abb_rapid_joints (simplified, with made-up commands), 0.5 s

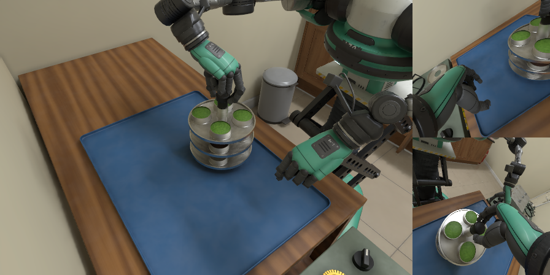R joints 98 14 -74 54 119 -100 -80, 532 -10 1027, -1 0 -100, -60 80 1, 32, tips 15 23 125, 24 70 126, 6 71 126, -10 40 66, -22 39 59. L joints 125 76 -123 129 65 -50 67, 471 203 934, -1 -25 -97, -100 0 1, 31, tips 15 -15 124, 15 -79 125, 6 -43 74, -9 -40 66, -21 -39 60. Torso joints 227. Camera 814 461 1410, -32 -64 -69, -89 45 -1
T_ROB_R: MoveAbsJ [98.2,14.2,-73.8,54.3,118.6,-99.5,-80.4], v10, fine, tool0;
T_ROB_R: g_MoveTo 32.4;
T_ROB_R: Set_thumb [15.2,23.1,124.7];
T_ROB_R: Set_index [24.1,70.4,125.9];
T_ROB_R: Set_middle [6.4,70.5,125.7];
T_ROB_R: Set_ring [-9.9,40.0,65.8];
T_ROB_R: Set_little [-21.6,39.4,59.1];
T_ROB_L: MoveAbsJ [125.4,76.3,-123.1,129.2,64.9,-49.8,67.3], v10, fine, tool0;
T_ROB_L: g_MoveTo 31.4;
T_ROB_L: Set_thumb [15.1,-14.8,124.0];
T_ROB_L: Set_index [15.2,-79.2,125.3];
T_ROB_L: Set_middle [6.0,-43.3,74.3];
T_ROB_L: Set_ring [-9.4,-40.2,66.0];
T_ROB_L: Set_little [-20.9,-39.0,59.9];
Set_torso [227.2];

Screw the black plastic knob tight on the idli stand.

T_ROB_R: MoveAbsJ [98.9,29.0,-77.7,78.5,112.8,-75.2,-41.9], v200, fine, tool0;
T_ROB_R: g_MoveTo 13.4;
T_ROB_R: Set_thumb [16.5,41.2,120.4];
T_ROB_R: Set_index [23.0,61.3,123.5];
T_ROB_R: Set_middle [5.5,61.9,122.5];
T_ROB_R: Set_ring [-9.9,40.1,63.0];
T_ROB_R: Set_little [-20.6,39.5,56.2];
T_ROB_L: MoveAbsJ [125.5,76.4,-123.1,129.1,65.1,-49.8,67.0], v10, fine, tool0;
T_ROB_L: g_MoveTo 31.6;
T_ROB_L: Set_thumb [15.2,-14.7,124.0];
T_ROB_L: Set_index [15.2,-78.9,125.3];
T_ROB_L: Set_middle [5.9,-43.5,73.8];
T_ROB_L: Set_ring [-9.5,-40.4,65.8];
T_ROB_L: Set_little [-20.7,-39.0,59.9];
